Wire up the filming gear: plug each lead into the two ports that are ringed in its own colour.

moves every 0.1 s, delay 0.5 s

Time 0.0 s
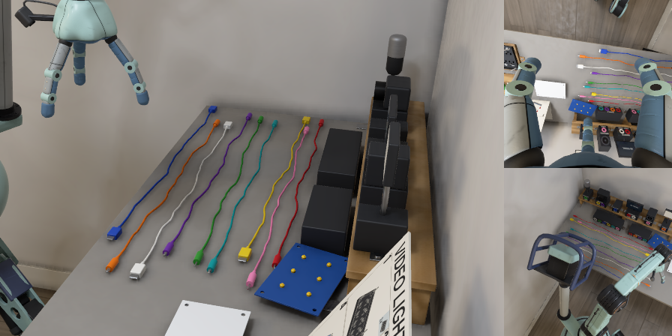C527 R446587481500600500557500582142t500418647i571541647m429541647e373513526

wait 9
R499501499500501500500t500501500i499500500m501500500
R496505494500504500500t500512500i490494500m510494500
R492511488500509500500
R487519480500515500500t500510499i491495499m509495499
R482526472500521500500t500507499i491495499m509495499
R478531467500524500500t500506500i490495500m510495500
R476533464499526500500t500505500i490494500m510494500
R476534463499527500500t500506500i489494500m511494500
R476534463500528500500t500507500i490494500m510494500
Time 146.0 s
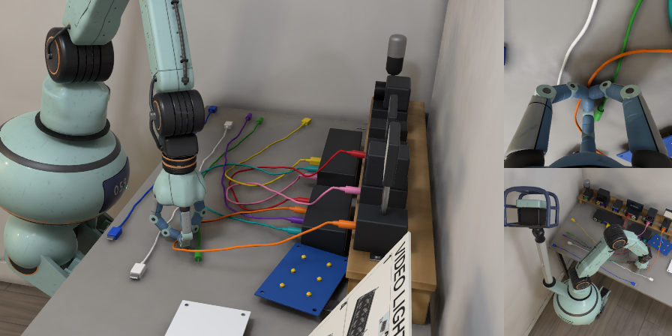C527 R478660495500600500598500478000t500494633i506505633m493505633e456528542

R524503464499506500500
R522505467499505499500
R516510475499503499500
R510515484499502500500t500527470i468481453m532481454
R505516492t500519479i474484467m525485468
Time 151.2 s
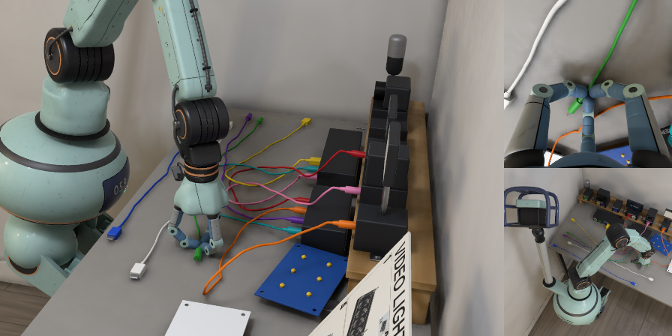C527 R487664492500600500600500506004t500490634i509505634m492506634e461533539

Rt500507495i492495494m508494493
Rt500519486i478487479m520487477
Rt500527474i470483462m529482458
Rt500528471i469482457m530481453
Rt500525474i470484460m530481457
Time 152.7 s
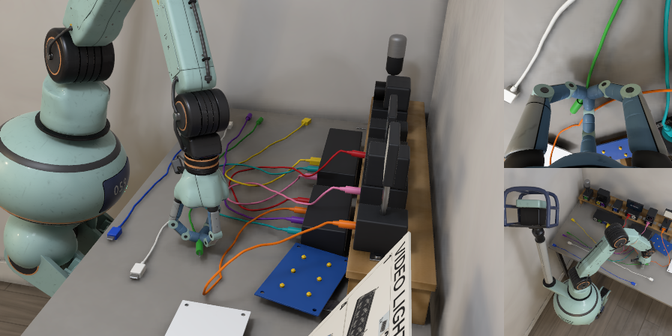C527 R488657493500600500600500508000t500492633i507502632m497504633e458528544

R523500556500480499500
R522500556500480499500
R522500556500479499500t500521481i475487472m525484469
R521501556500480499500t500523478i472486467m527482464
R522500556500480499500t500525475i470484462m529481459
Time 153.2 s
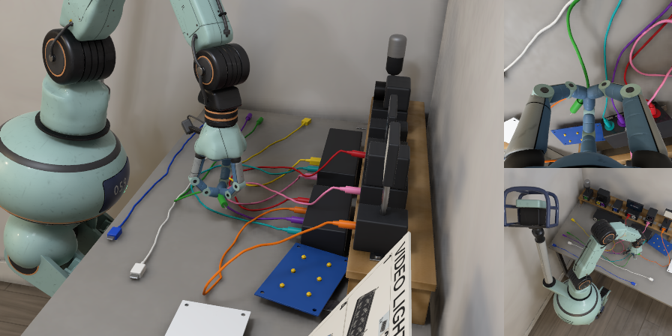C527 R497647516500600497593501536000t500492633i507502632m497504633e455520561

R522500555500480499500t500527472i469483457m530480454
R522500556500480499500
R522501556500479498500
R522500556500479498500
R523502555501480499500
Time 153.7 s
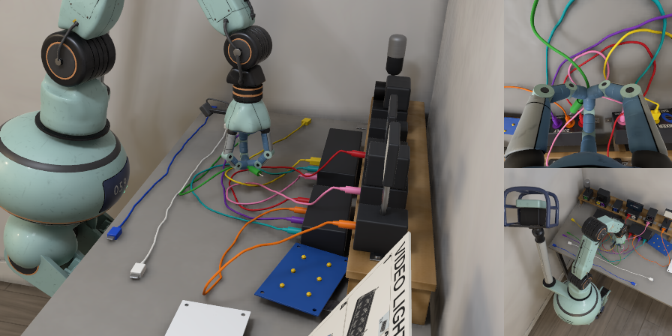C527 R509647546503600496573501569000t500493632i507503632m497504632e456519571

R524506553501481499500
R524513543501484498500
R524521531501488499500
R520523517500493499500
R515521506
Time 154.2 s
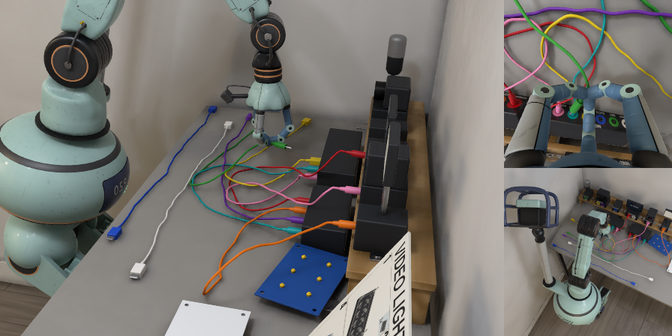C527 R522647576506600496541501591000t500493632i507503632m497504632e461521579

R508514499
Rt500524476i471484463m529481460
R500501499501500500500t500522480i473486470m526482467
R500500500t500519483i476488475m524484473
Rt500516487i480490481m520486479
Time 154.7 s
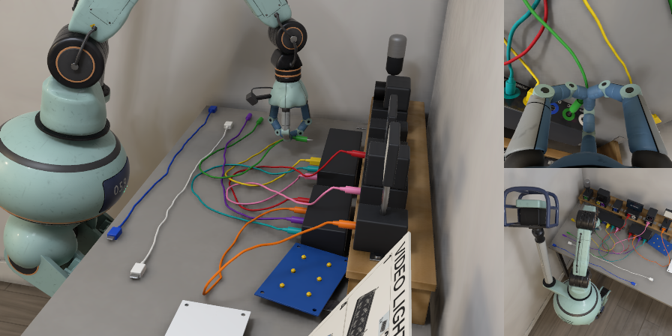C527 R534656593508600498520501598000t500493632i507503632m497504632e474529585

Rt500514489i482491484m518487482
R502500500
R506500499500499499500
R508500499m518487481
R508500499500499500500
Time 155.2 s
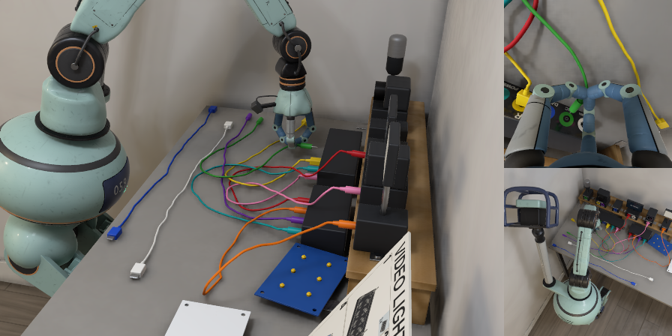C527 R535658593508600499520500598000t500493633i507503632m497504633e475530585

R506500499
hold
hold
hold
R501499501
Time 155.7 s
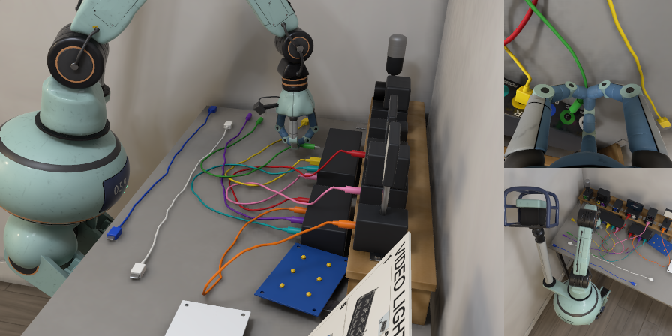C527 R538658592509600499519500598000t500492633i507502632m497504633e476531584

R502499501
R503500500
R503500499
R503500499
R503500499
R505500499
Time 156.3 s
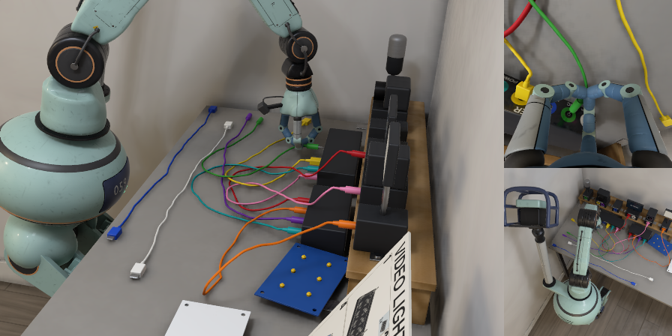C527 R539658592509600499518500598000t500492633i507502632m497504633e477531584

R507499499499499499500
R508499499t500516487i480490481m520486479
R509499498t500519484i477488476m523485474
R510500498t500521481i474487472m525483469
R512500498t500523478i472485467m527482464
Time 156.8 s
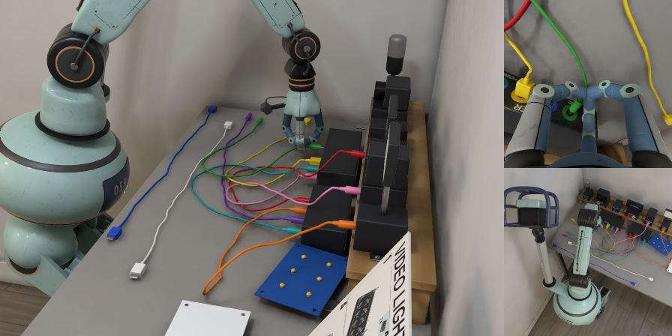C527 R541658592509600499518500598000t500492633i507502632m497504633e478532584

R514499498t500525474i470484461m529481458
R513500497t500527471i469483456m530480453
R512499498
R512499498i469483457m530479455
hold
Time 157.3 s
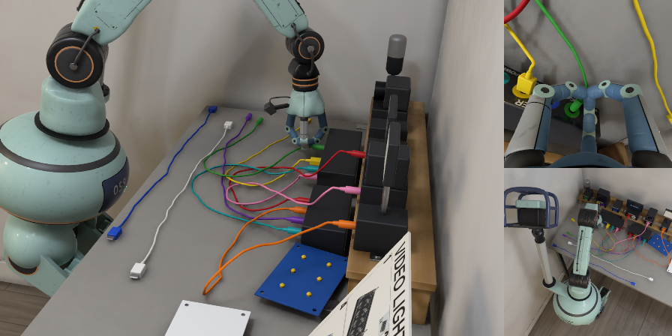C527 R544658591509600498518500598000t500493633i507503632m497504633e479534584

hold
R506499499
R501499500t500526472
R499500501t500519481i475487471m523483470
R499499501t500502494i493497491m504494491
R496499501t500489500i508506500m488504500
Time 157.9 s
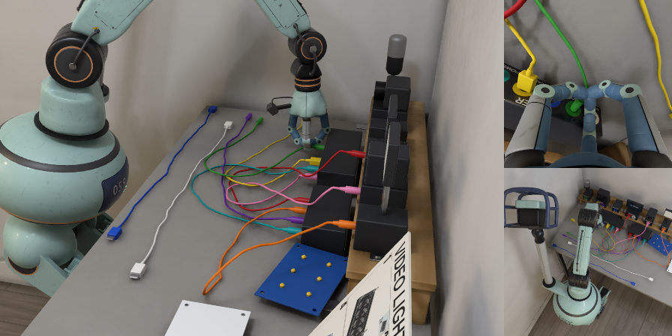C527 R544658591509600498518501598000t500493632i507503632m498505632e480534584

R494499501t500488500i511508501m485506501
R494499501t500489501i511508502m484506502
Rt500495501i506504502m492504502
Rt500499501i501501501m498501501
Rt500501500
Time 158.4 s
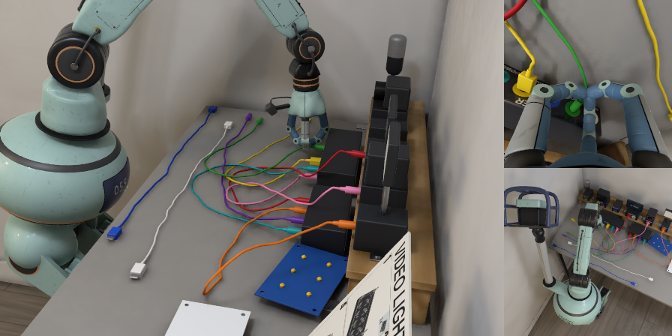C527 R543658591510599498518500598001t500489631i508503630m496505630e478533584

R499499500
R497492501
R493484500
R484480495500503500500
R475480488501507500500
R467484476501512501500
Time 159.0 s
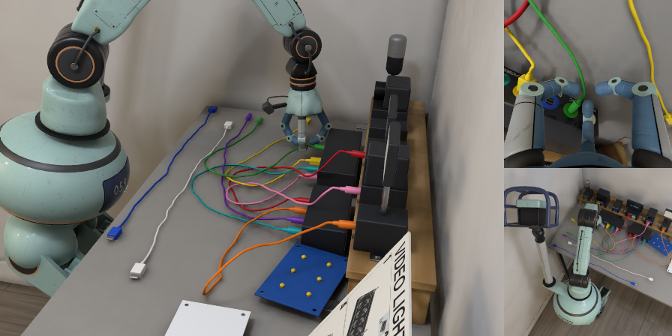C527 R542658592510600498518500598024t500480633i517510633m483510633e477532584

R460489466500517502500
R458494460500519502500
R457496457500520502500
R458497457501521502500
R458497457501521502500
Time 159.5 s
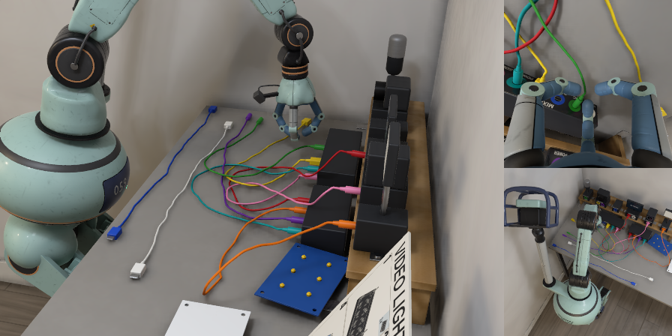C527 R533649588510600498524499597023t500481632i517510633m483510633e466523582

R458497457500520502500
R457497456500520502500
R457498457501520502500
R457497456501521502500
R458497456500521502500
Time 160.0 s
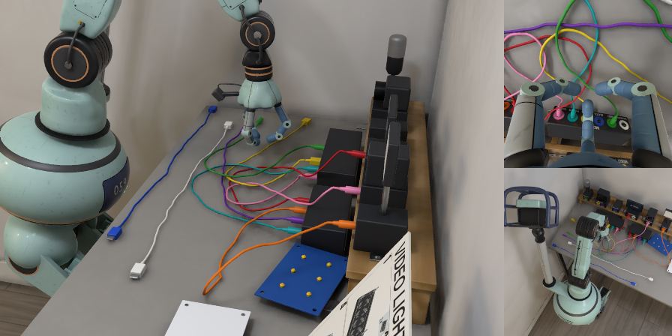C527 R510646567506600497558499582023t500480632i517510633m483510633e451516576

R457497456500520502500
R457497456501520501500
R457497456501520501500
R457498456501520502500
R458498457500520502500
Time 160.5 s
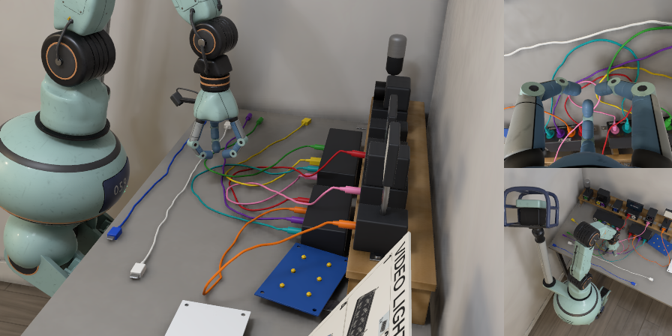C527 R487644544503600498584499554023t500480632i517510633m483510633e441512574

R461498460500519502500
R464498464501517501500
R473498472500513501500
R483499482500508501500
R492499491500504501500
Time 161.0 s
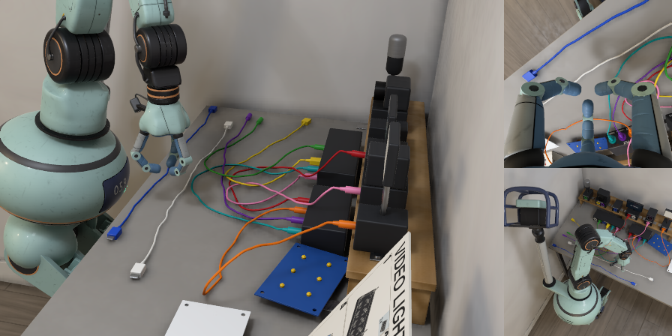C527 R463643522501600500598499520023t500480632i517510633m483510633e439512570

R497500497
hold
hold
R501509500
R502519500499500500500
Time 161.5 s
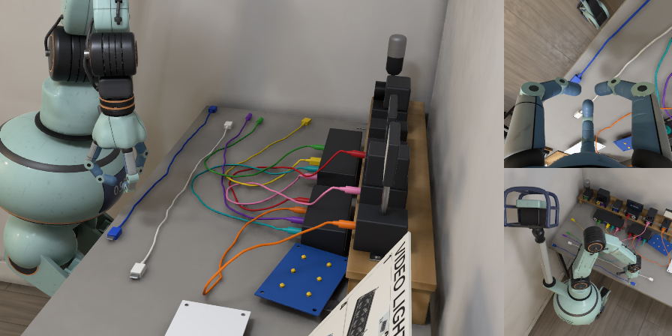C527 R449642508501600501600499496023t500480632i517510633m483510633e438514563

R502531500
R502538501
R502537500
R501531500t500505500i495497500m505497500
R500522501
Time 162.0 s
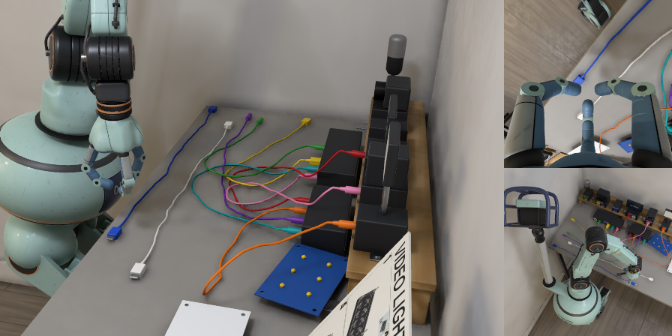C527 R449647508500600500600500495023t500481632i517510633m483510633e440515560

R500513500
R500506500t500504500i495497499m505497499
Rt500504500i495497499m505497499
Rt500504500m504498500
Rt500504500i496498500m504498500
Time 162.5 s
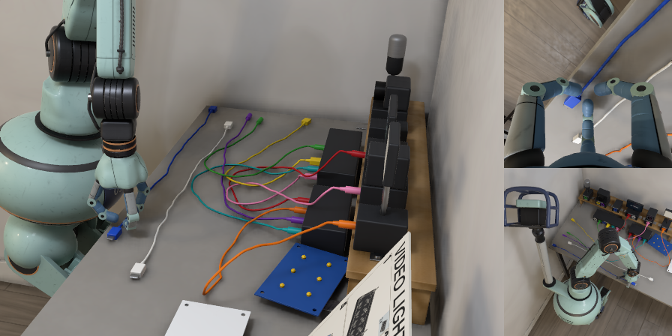C527 R449663508500600500600500495016t500484632i514508633m486508633e446522545

Rt500504500i496498500m504498500
Rt500505500i496497500
Rt500503500i499499500m504497500
Rt500500499m505497499
hold
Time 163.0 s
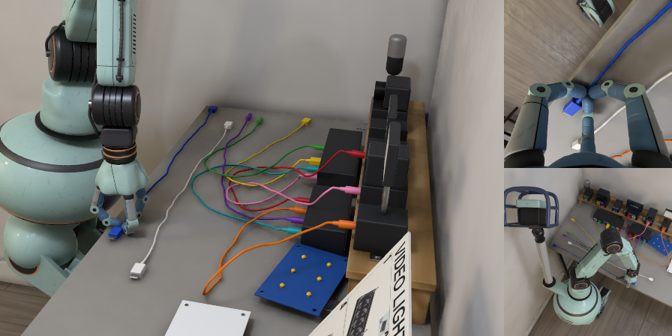C527 R449664508500600500600500495005t500489633i509505633m492505632e447523544

Rt500512491i485491487m514491487
Rt500523481i474485470m525485470
Rt500529471i468482455m530482454
Rt500527473m530482456
Ri469482457m529482458
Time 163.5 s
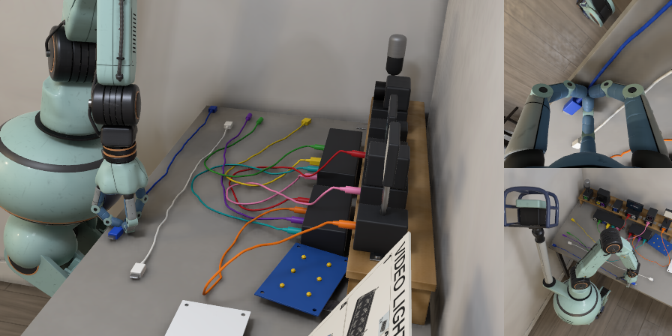C527 R449664508500600500600500495002t500489633i508505633m495503633e447523544

hold
hold
R500490501t500525475i469482459m528482460
R503479503500498500500t500522479i472483466m526484467
R512472511499493500500t500520483i474484472m523485473
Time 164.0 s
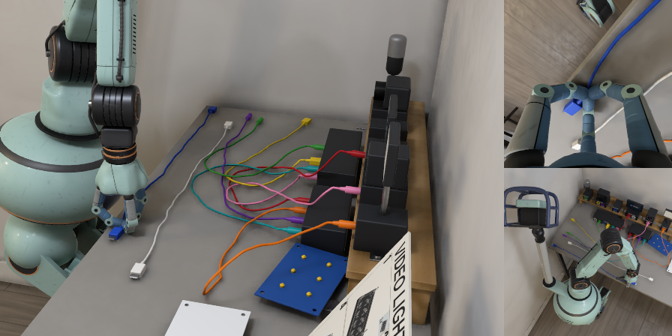C527 R449664508500600500600500495000t500493631i507505632m496503631e447523544

R523472522499486500500t500517487i478486478m520487479
R534481532499480500500t500515488i480488481m518488482
R541491539499476500500t500519484i476486475m521486476
R544497542499474500500t500522480i473485469m524484470
R545499543499473500500t500524477i471484464m526483465
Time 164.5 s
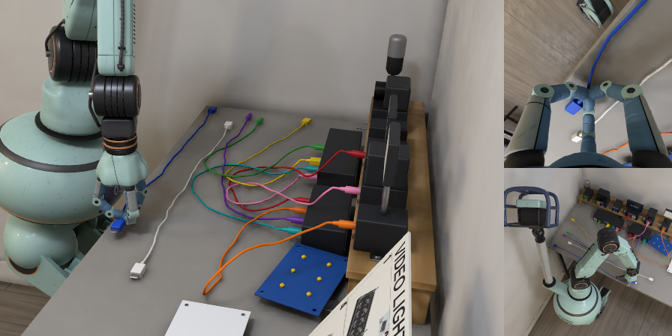C527 R452657510500600499600500500000t500493632i507505632m496504632e444519552

R545499543499473499500t500526474i469483459m528482460
R544499542499474499500t500527471i468482454m530481455
R544500542500474499500t500527471
R545500543500473499500
R545500543500473499500
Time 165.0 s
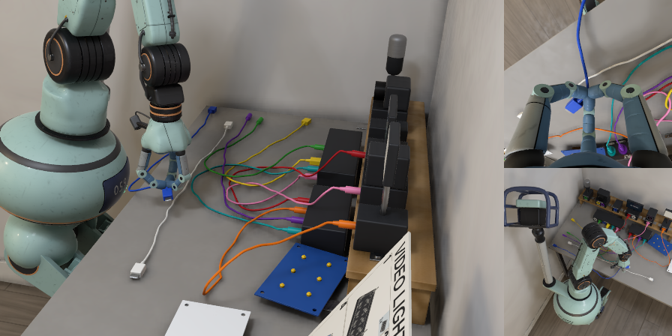C527 R473651530500600496591502542000t500492633i507504633m496504632e445515567

R545500544500473498500
R544500543500473498500
R544500542500473498500m530480455
R544501542500474499500
R545502541500474499500
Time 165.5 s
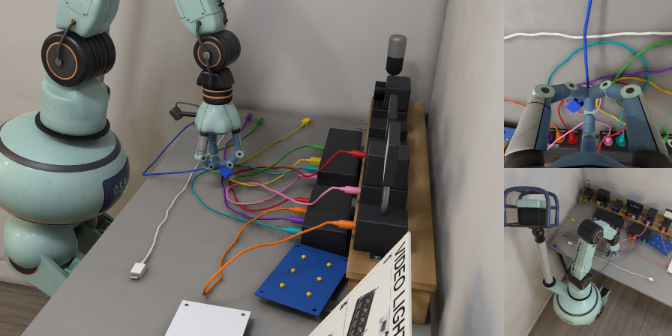C527 R499651554503600495556503583000t500493633i507504633m496505632e451516573

R542508536501477498500
R536515528501482498500
R526519516501488499500
R516518507
R507511501
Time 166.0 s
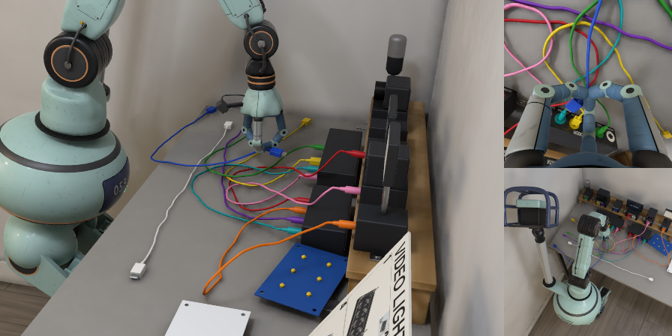C527 R523651575507600496510503599000t500493633i507504633m496505632e462521578

R503504500500500499500
hold
hold
R501499500497501500500
R503499501493502500500
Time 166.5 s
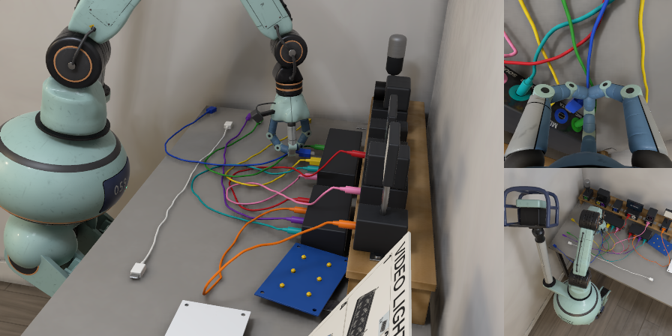C527 R533659581508600498496502600000t500493633i507504633m496505632e474529580

R506499502490503500500
R508499502489503500500
R508499500491503500500
R507499499495502500500
R504499500498501499500
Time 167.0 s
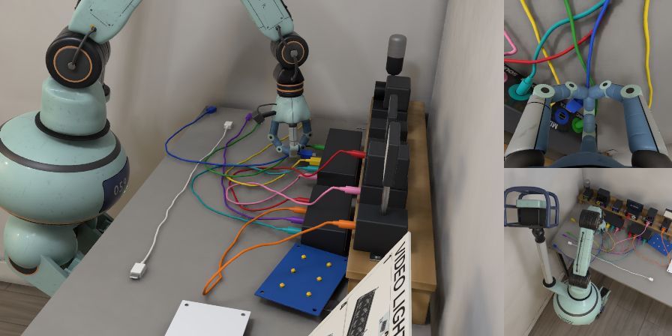C527 R534658581508599493497507600000t500493633i507504633m496505632e474529581

R501500500499500499500
hold
hold
R501501500
R501502500
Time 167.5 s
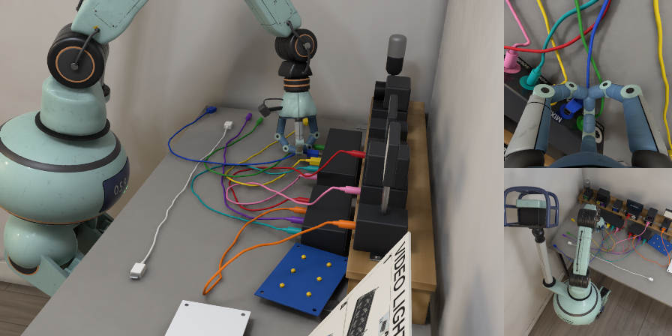C527 R537658581508598480501520598000t500493633i507504633m496505632e477531585

R501501500500500501500
R502500500
R503500500
R503500499
R503500499
R504500499
